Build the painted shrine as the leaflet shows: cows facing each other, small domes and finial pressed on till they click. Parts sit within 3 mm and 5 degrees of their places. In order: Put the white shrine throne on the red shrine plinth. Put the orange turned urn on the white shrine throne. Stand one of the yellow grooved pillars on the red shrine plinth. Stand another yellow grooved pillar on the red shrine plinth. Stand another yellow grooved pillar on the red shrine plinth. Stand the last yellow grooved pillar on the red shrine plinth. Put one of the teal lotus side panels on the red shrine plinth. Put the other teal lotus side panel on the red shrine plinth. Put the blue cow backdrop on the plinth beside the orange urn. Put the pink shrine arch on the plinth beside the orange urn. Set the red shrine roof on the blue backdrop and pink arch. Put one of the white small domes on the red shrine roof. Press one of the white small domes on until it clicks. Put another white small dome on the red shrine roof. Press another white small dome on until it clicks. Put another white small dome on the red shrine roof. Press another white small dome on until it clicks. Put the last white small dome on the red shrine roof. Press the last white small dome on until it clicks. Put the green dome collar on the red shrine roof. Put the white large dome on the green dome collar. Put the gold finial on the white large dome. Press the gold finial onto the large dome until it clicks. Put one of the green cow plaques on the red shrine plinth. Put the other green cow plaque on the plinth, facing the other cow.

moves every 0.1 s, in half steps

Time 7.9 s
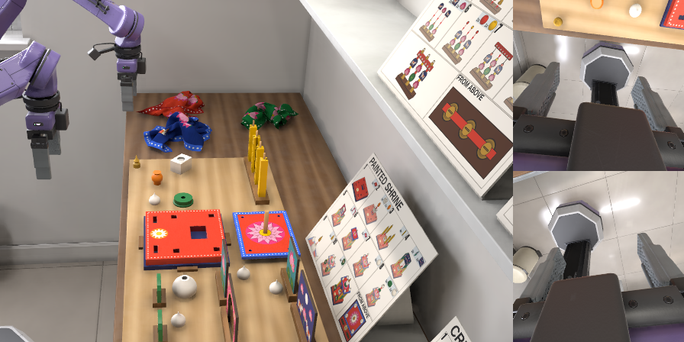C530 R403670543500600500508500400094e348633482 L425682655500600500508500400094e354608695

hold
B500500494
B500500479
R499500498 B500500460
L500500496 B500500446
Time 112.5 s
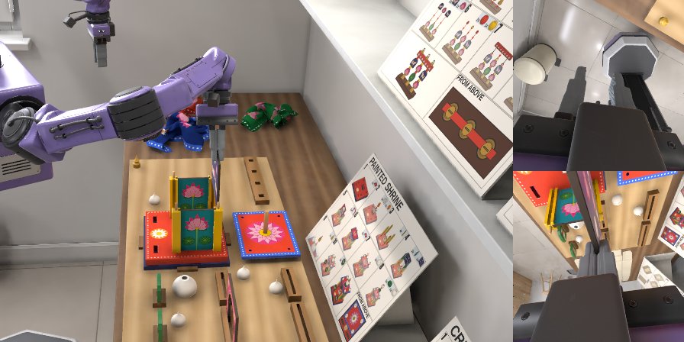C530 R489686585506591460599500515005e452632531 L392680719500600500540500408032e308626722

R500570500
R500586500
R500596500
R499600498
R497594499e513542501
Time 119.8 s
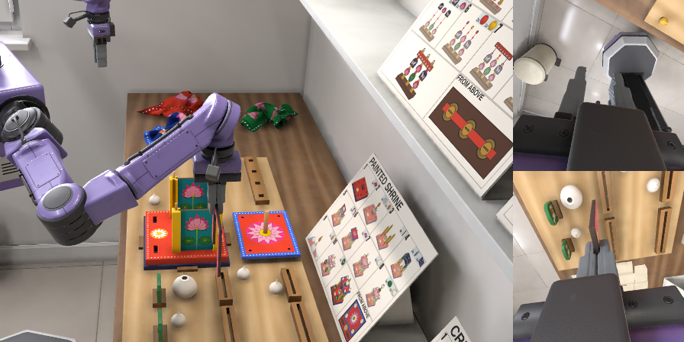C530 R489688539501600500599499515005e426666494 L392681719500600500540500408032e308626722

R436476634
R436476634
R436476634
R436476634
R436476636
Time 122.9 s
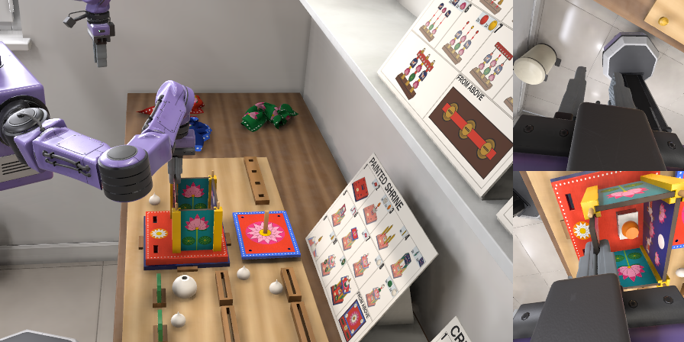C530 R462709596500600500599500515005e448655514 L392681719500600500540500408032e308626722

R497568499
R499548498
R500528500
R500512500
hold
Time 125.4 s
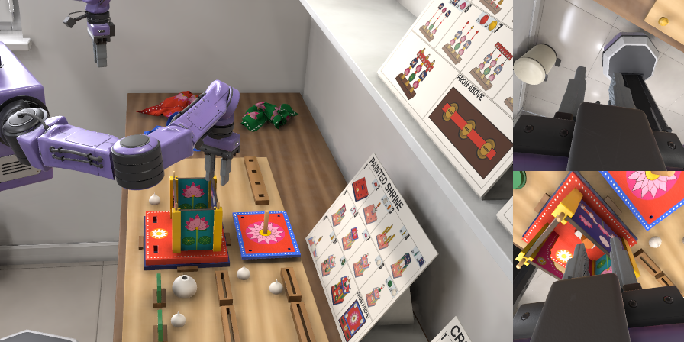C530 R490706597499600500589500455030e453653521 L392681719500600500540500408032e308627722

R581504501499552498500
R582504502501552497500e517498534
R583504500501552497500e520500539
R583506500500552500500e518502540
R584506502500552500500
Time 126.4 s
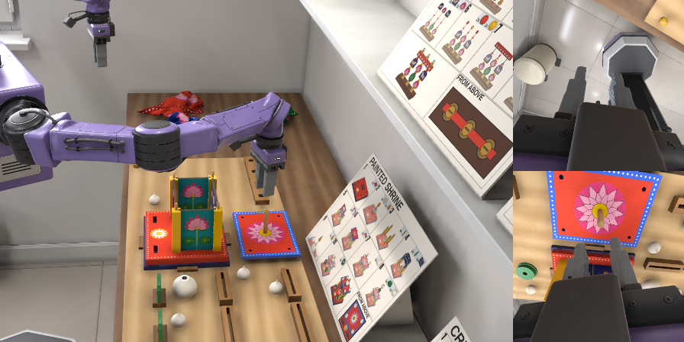C530 R519714598499600500543500410030e460653538 L392681719500600500540500408032e308627722

R520560500
R506540499499504498500
hold
hold
R500502500
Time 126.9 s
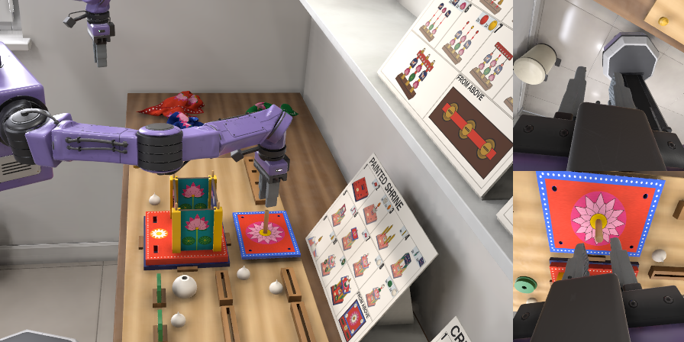C530 R521720598500600500540500408030e461655540 L392681719500600500540500408032e308627722

hold
hold
R500518500e503516501
R499538498
R501556497
R501564497
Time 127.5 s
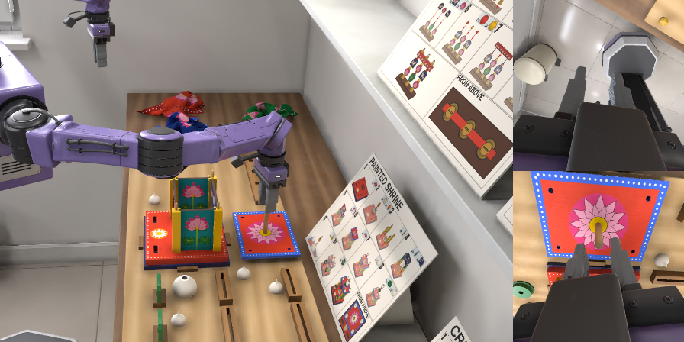C530 R521726598500600500540500408030e461657540 L392681719500600500540500408032e308626722

R502558499
R500546500
R498528501
hold
hold
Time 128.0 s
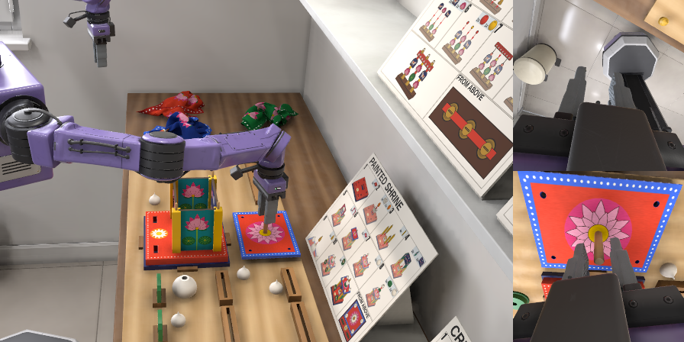C530 R521733598500600500540500408030e461660541 L392681719500600500540500408032e308626722

hold
hold
R500500500501500502470
hold
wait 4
R500476500
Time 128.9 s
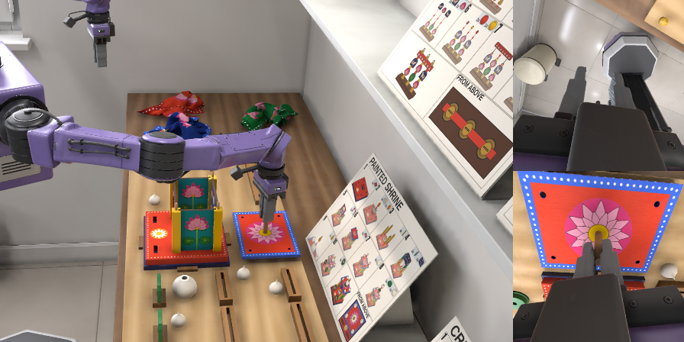C530 R521733598500600500540500408011e461660541 L392681719500600500540500408032e308626722

R500450500
R500422500
R500404500e496470491
R497396499
R500394500
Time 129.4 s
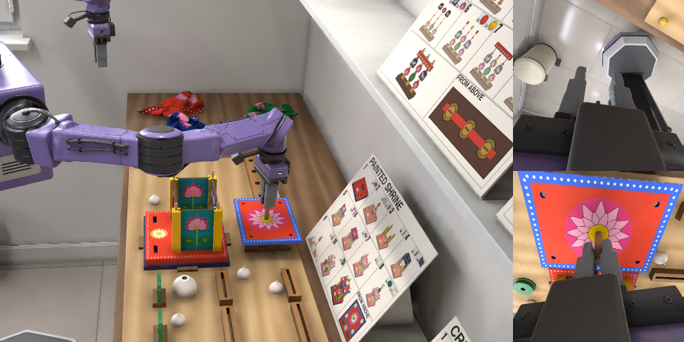C530 R521720597499600500540500408011e461656540 L392680719500600500540500408032e308626723

R500394500
R500394500
R493392499
R479394496e490466487
R451404494
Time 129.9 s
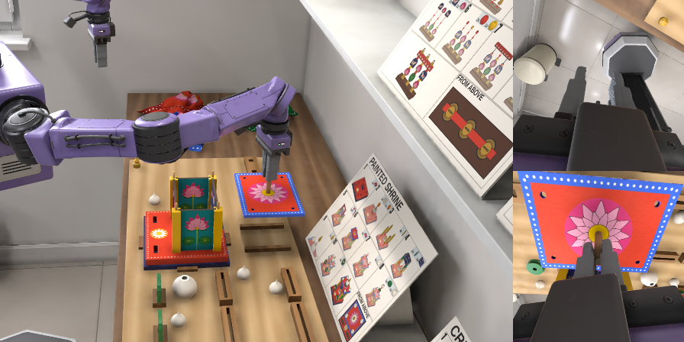C530 R520700597499600500540500408011e460648540 L392681719500600500540500408032e308626723

R420418488
R390442484
R367464479500500500500
R352482479e456508408
R348494479e458518416
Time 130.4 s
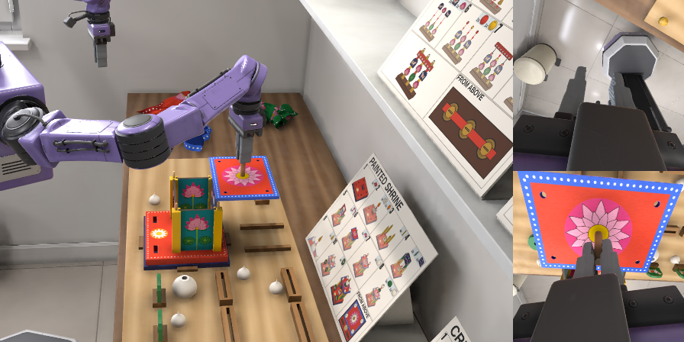C530 R501689594501600500540500408011e454645525 L392681719500600500540500408032e308626722

R353500481
R367504483
R397512485499500503500
R427518489
R458516495
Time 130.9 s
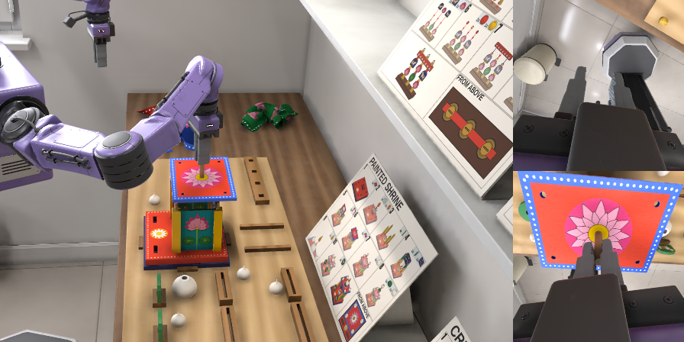C530 R478690591500600500540500408011e447649514 L392680719500600500540500408032e308626722

hold
hold
hold
hold
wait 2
R500504500
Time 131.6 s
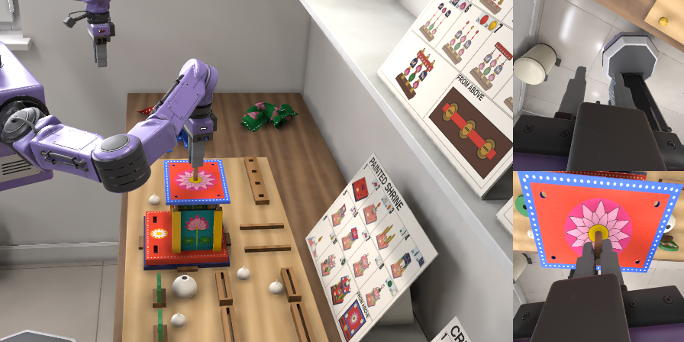C530 R475692591499600500540500408011e447649513 L392681719500600500540500408032e308626722

R500510500
R499514498
R499518498
R499520498
R500524500
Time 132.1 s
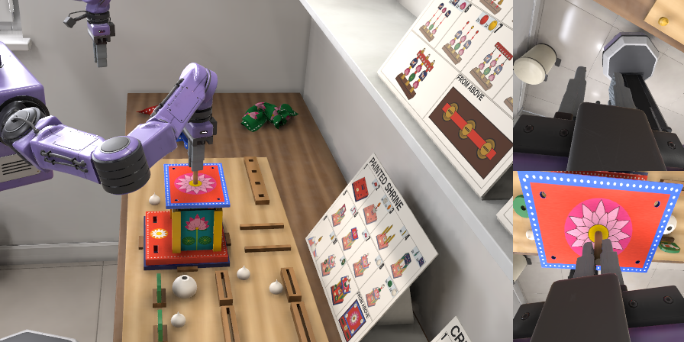C530 R475695590499600500540500408011e447650513 L392681719500600500540500408032e308626722

R500524500
R500524500
R500518500
hold
hold
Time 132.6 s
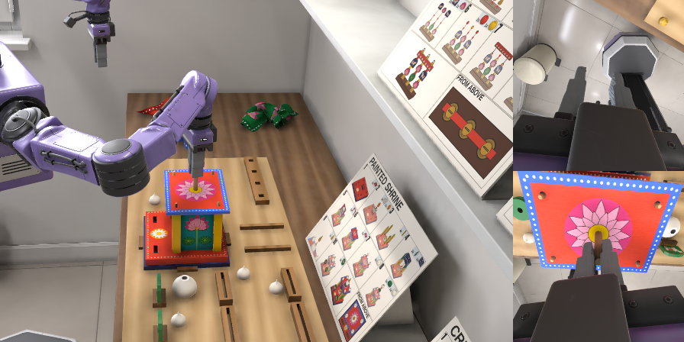C530 R475699591500600500540500408011e447651512 L392681719500600500540500408032e308626722

hold
R498500501500500500513
hold
hold
R500500500
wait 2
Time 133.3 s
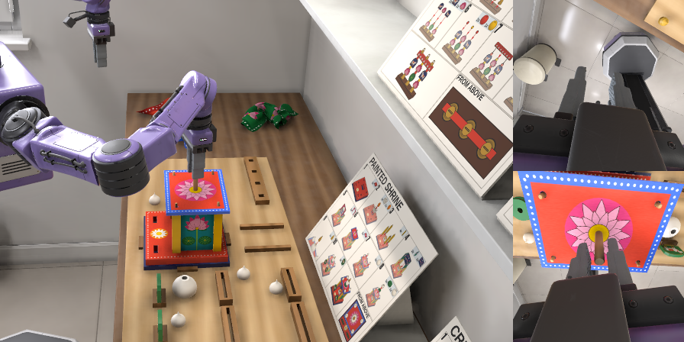C530 R475699591500600500540500408024e446651512 L392681719500600500540500408032e308626722

R500476500500500500526
R501446497
R504408494500492500500
R510390489500480500500
R522416477500454500500
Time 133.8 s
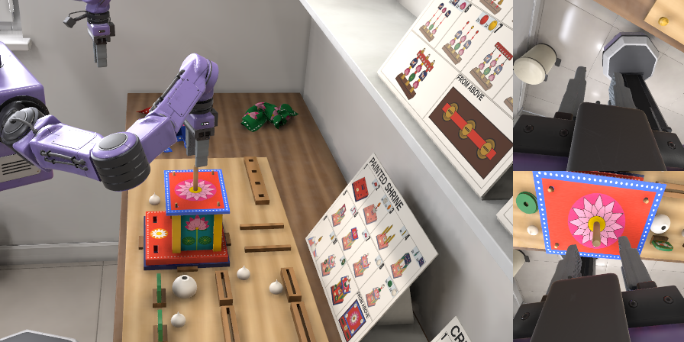C530 R476686590500600500545500411050e446648513 L392681719500600500540500408032e308626722

R536458462500432500500
R546508451498414501500
R552538446498406501500
R553556443500402500500
R553562443499400498500
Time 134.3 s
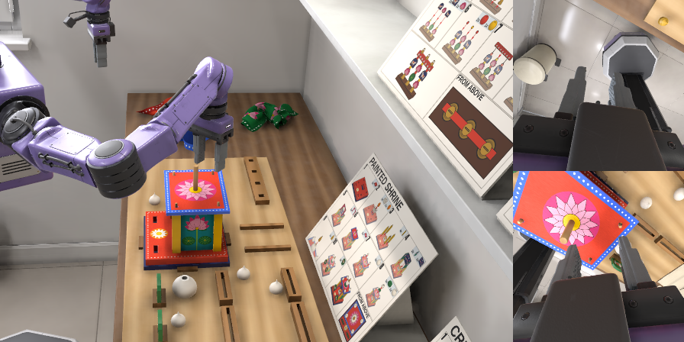C530 R485688581499600500586501449050e445651510 L392681719500600500540500408032e308627722

R551564444499400498500
R552564446499400498500
R552564446500400500500
R554564445500400500500
R553564443499400498500
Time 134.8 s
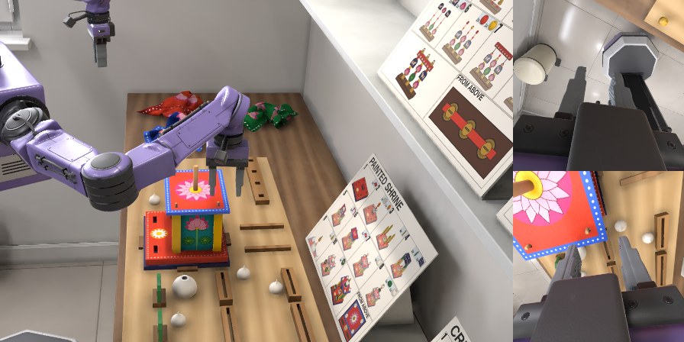C530 R495701570499600500599501512050e442656507 L392681719500600500540500408032e308627722

R553566443501400497500
R551570444501400497500
R552580446500402500500
R546602451500412500500
R539620460499426498500
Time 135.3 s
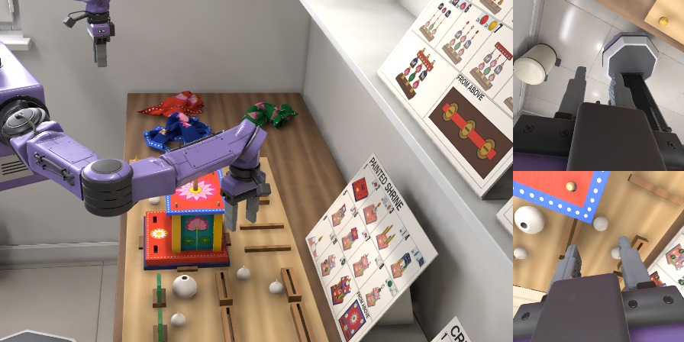C530 R505716560499600500573501569050e442659506 L392680719500600500540500408032e308627722

R527630472501450497500
R515622484501470497500e508520507 Le500500500
R506600493
R501574497
R500544500
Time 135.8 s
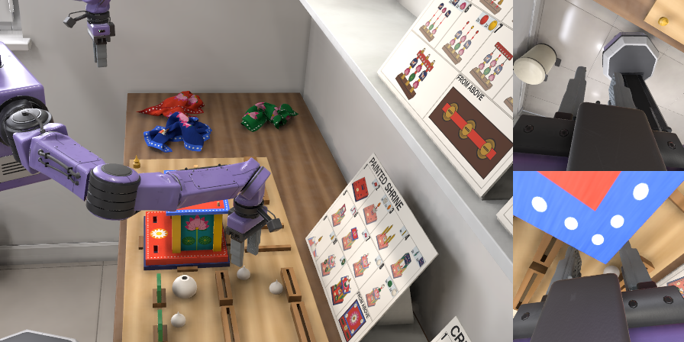C530 R508736557500600500559500580050e443662507 L392681719500600500540500408032e308627722

hold
hold
hold
hold
R500518500
R499534503
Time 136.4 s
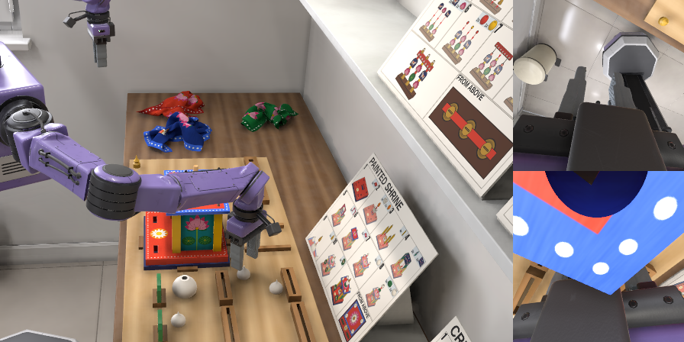C530 R508738557500600500559500580050e443662508 L392681719500600500540500408032e308627722

R499552503
R501556502
R500550500
R500538500
hold
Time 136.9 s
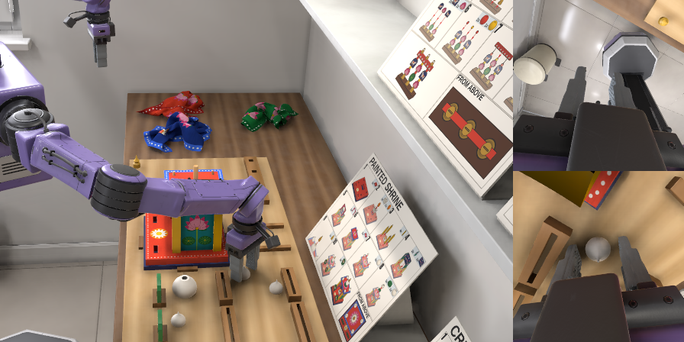C530 R508748558500600500559500580050e445663510 L392681719500600500540500408032e308627722

R499512498
hold
hold
hold
R500500500500500500460
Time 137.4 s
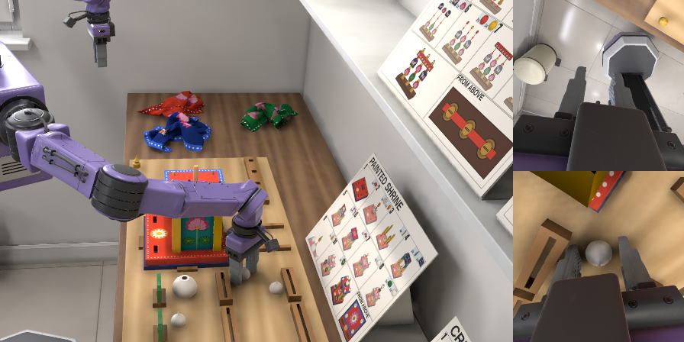C530 R508749558500600500559500580050e446663510 L392681719500600500540500408032e308627722

R500500500500500500460
R500500500500500500460
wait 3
R500474500
R500448500
R500420500
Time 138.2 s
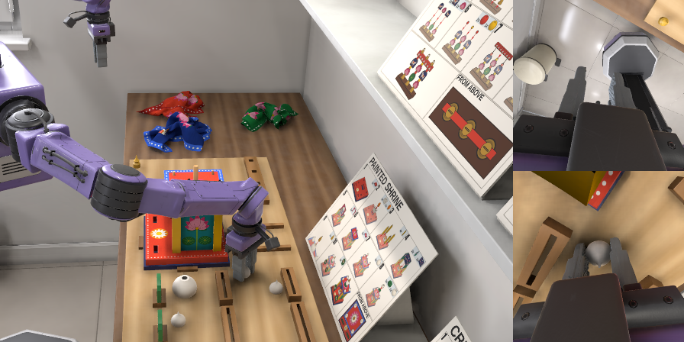C530 R508747558500600500560500580030e445663509 L392681719500600500540500408032e308627722

R498406501
R498398501
R500396500
R500394500
R500394500
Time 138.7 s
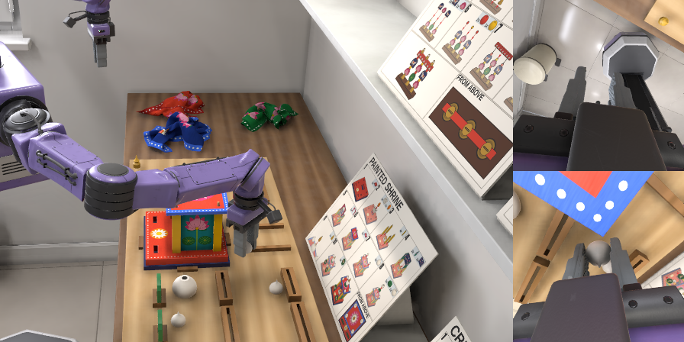C530 R508728558501600500559499580030e442661506 L392681719500600500540500408032e308627722

R496392506498504501500
R492392517498508501500
R483404541498522501500
R474418564498534501500
R465446584501544502500
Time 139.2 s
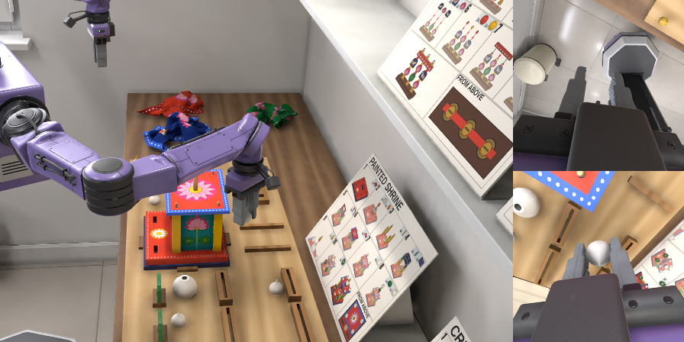C530 R506709562501600500566500575030e443658507 L392680719500600500540500408032e308626722

R462466592501550502500
R460484595501554502500e527488532
R460490595500554500500
R458494596500554500500
R459494598500554500500
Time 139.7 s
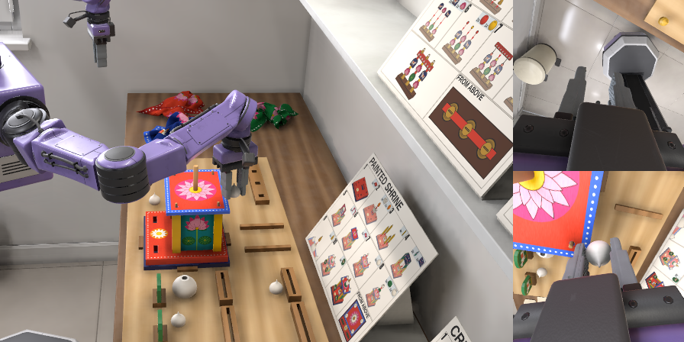C530 R498704580500600500588500548030e448655513 L392681719500600500540500408032e308627722

R459494598500556500500
R459494598502556499500
R459494598502556499500
R460494595502554499500e528474558
R462496590500550500500e526476558
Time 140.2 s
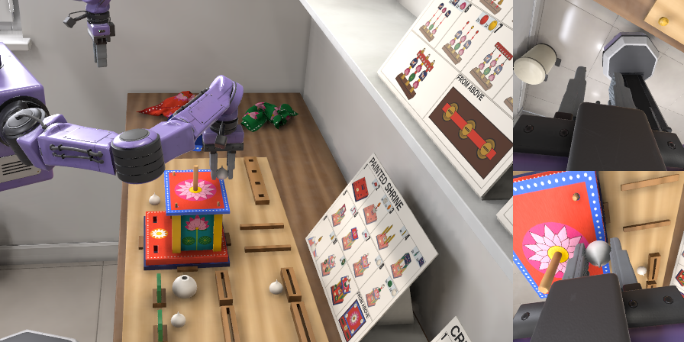C530 R490703598501600500599499513030e453650523 L392681719500600500540500408032e308627722

R465500582501546502500e524484553
R472510565501536502500e519486546
R481516546503526501500e512492532
R490516526502514499500e507500515
hold
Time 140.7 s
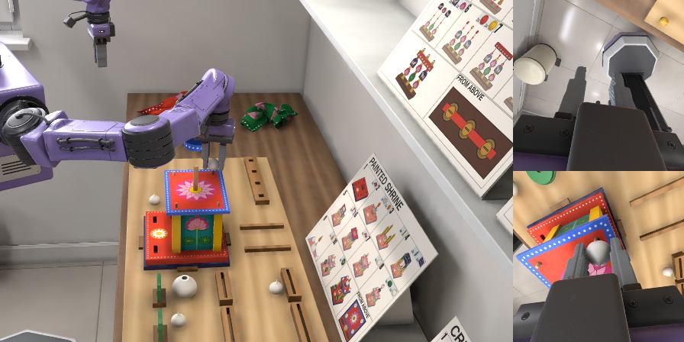C530 R485705611500600500599500490030e457647532 L392681719500600500540500408032e308627722

R497504503
hold
hold
R500504500
R500510500
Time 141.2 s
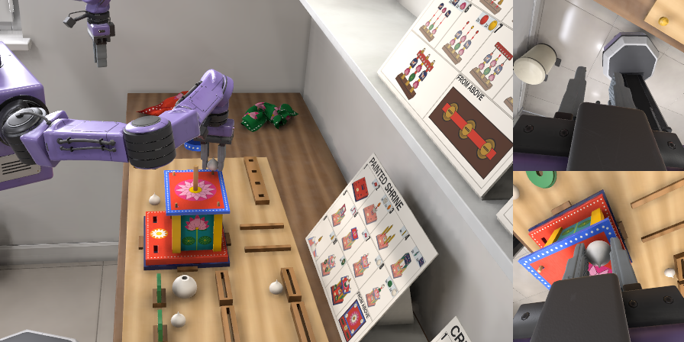C530 R485705611500600500599500489030e457647532 L392681719500600500540500408032e308626723

R500514500
R500518500
R500518500
R500518500
hold
